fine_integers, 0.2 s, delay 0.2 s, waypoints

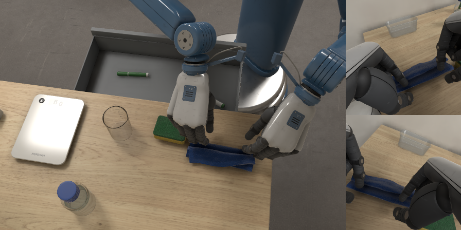R 561 429 943, -9 25 -96, 82 57 7, 6, tips 21 47 177, 22 86 178, 9 62 105, -14 57 93, -30 56 84. L 482 516 943, 32 -31 -90, -79 -61 -7, 6, tips 21 -47 176, 22 -86 178, 9 -62 106, -14 -58 93, -31 -56 84. Camera 822 720 1816, -22 -40 -89, -82 57 -5
56128,42883,94291,-13460,-26040,-2645,597,2145,4667,17655,2213,8599,17819,913,6188,10533,-1385,5723,9344,-2987,5583,8439,48162,51616,94259,26191,-13217,6503,563,2094,-4691,17626,2200,-8576,17813,879,-6191,10586,-1381,-5760,9327,-3061,-5589,8433

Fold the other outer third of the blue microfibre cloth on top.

56050,42876,95113,-13549,-25990,-2572,1092,2145,4167,17655,2163,9099,17819,909,6172,10526,-1389,5720,9284,-2946,5589,8396,48212,51632,95002,26187,-13216,6502,1168,2094,-4141,17626,2100,-9127,17813,871,-6167,10510,-1382,-5758,9336,-3003,-5596,8354
